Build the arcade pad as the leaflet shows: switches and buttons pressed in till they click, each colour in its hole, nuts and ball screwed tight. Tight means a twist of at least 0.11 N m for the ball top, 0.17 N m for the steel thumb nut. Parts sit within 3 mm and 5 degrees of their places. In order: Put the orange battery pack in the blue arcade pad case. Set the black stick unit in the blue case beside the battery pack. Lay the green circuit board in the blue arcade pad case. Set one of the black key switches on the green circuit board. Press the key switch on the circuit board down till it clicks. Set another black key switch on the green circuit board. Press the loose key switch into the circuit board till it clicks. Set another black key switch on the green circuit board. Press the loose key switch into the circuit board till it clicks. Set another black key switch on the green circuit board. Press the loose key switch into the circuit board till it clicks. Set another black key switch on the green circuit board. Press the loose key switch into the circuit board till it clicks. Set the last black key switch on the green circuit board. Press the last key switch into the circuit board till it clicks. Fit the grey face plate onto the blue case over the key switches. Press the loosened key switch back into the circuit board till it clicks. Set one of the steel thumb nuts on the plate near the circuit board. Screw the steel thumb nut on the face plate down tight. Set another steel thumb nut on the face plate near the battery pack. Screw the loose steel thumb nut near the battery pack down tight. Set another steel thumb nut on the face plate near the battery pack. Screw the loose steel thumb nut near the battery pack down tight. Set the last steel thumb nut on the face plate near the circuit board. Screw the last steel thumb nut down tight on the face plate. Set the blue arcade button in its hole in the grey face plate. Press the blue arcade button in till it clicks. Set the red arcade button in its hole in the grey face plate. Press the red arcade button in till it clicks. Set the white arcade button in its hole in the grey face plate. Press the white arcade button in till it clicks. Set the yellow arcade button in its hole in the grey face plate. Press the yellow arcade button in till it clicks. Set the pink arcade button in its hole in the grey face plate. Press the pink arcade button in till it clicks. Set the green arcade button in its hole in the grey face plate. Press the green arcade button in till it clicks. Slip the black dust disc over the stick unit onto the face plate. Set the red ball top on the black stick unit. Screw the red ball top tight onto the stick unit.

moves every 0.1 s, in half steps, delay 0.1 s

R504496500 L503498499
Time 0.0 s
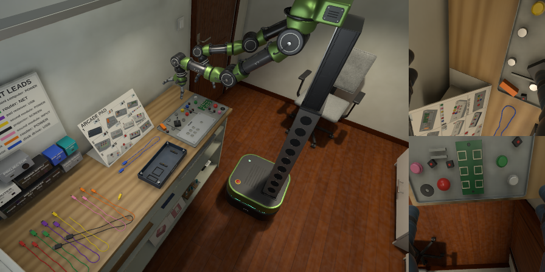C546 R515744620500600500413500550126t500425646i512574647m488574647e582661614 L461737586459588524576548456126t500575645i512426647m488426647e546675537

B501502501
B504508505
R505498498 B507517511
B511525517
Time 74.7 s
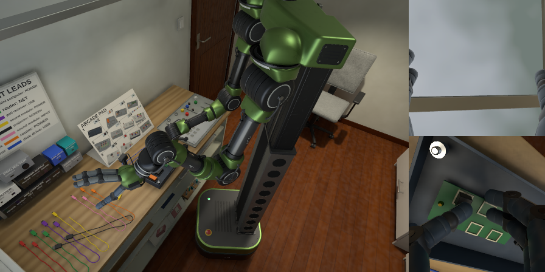C546 R469783486501599488512488401013t500487642i512517647m488517647e543692508 L425654340411513455511599506126t500575645i512426647m488426647e528690391

R504512495t500490506
R504494495t500488507
R504480495t500487507
R503472499t500488505
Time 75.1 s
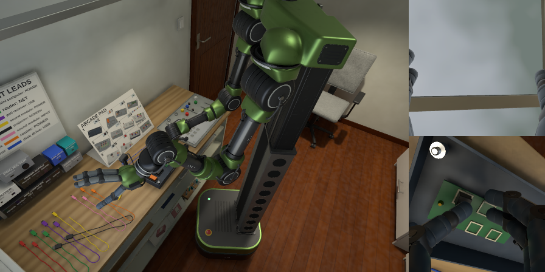C546 R469783486501599487512487402015t500485644i512517647m488517647e543692508 L425655339411513455511599506126t500575645i512426647m488426647e528690391

R504466502t500490504
R505464503t500499500
R505474503t500505498
Rt500506497
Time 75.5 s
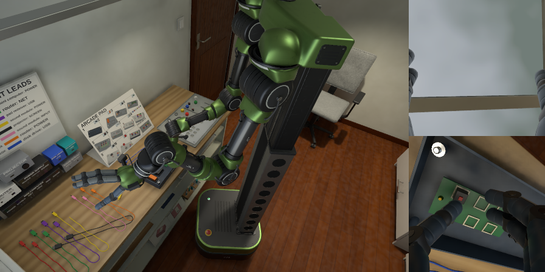C546 R469778486502599486512486402024t500476648i512517647m488517647e545693509 L425655339411513455511599506126t500575645i512426647m488426647e528690391

hold
R500498500
hold
hold
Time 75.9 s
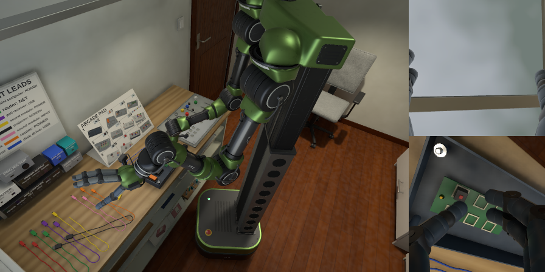C546 R469777486502599486512486402019t500481646i512517647m488517647e546693509 L425655339411513455511599506126t500575645i512426647m488426647e528690391

R507498523501512503500t500497500i500504500m500504500
R514500546500526504500
R522502584501546507500m500503500
R530502609501562512500
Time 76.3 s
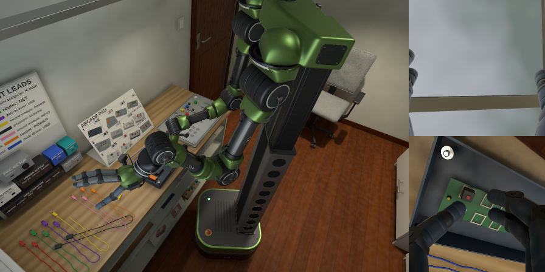C546 R470777490499599486504486401025t500479646i512520647m488520647e547693510 L425655339411513455511599506126t500575645i512426647m488426647e528690391

R534502633505576513500
R539504647504584515500
R541504652507590514500
R542504655508592515500
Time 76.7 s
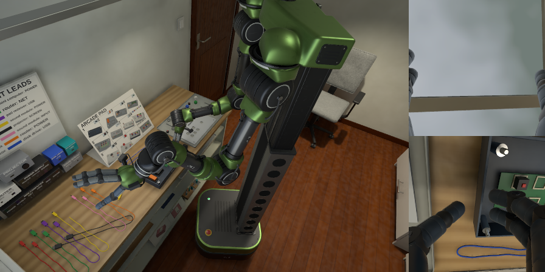C546 R474777510488599490466486407026t500478646i512521647m488521647e555693513 L425655339411513455511599506126t500575645i512426647m488426647e528690391

R540502654509592513500
R540504654512592512500
R540504654513592510500
R540504654514592509500
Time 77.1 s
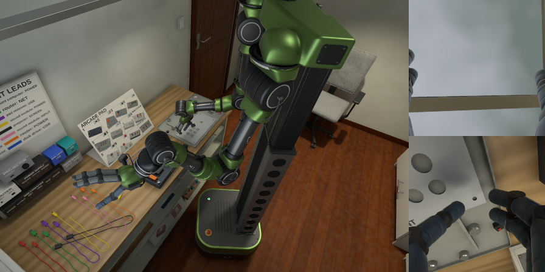C546 R480778535478598503426485434026t500478646i512521647m488521647e560693511 L425655339411513455511599506126t500575645i512426647m488426647e528690391

R539504656514592507500
R536502657517590506500
R536504657517590501500
R535502656518592500500
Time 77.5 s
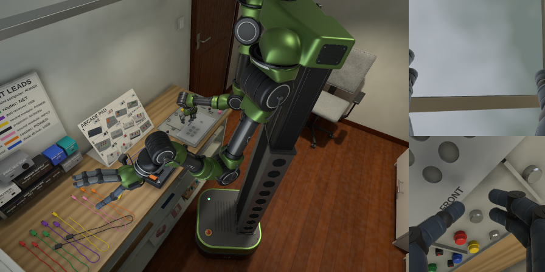C546 R485779559480596520404485476026t500478646i512521647m488521647e555693511 L425655339411513455511599506126t500575645i512426647m488426647e528690391

R535502656518592500500
R535502656517592497500
R532502648517586497500
R530502638515580496500
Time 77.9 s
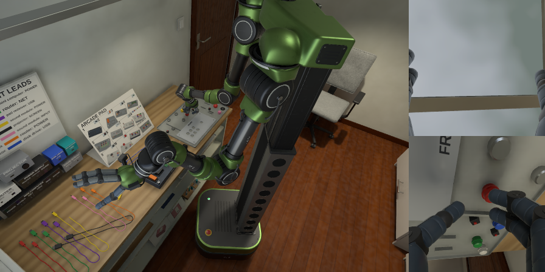C546 R491779584494593535404485523026t500478646i512521647m488521647e543692519 L425655339411513455511599506126t500575645i512426647m488426647e528690391

R527500612512566497500
R521498585508550497500
R514498551505532498500
R508496526
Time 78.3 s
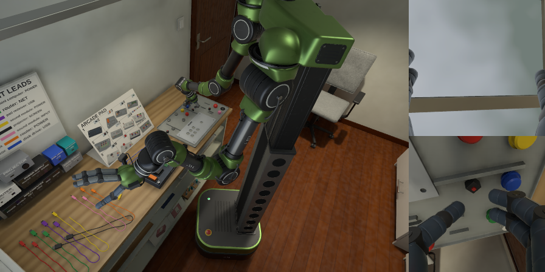C546 R495780602509591540417484554026t500478646i512521647m488521647e531688533 L425654340411513455511599505126t500575645i512426647m488426647e528690391

hold
hold
hold
hold
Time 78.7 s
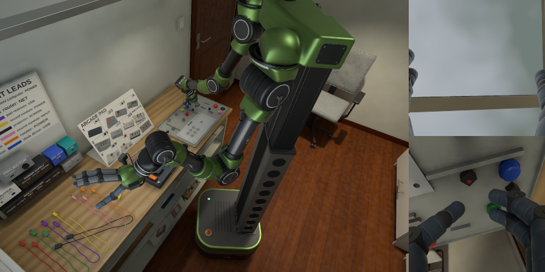C546 R495780604511591541420484558026t500478646i512521647m488521647e529687536 L425655340411513455511599506126t500575645i512426647m488426647e528690391

hold
hold
R501500498
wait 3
R504520497t500502500m500499500
R504540497500502500500i500498500
